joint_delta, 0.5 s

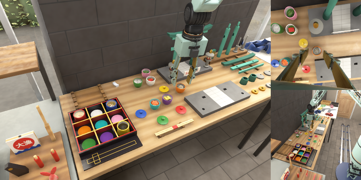R joints 106 51 95 1 34 -3, -201 -800 883, 1 0 -100, -97 25 -1, 72. Torso joints 188. Base. Camera 349 -229 1468, -33 -68 -66, -90 43 1

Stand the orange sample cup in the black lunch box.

R501500501489492509500 B500500500
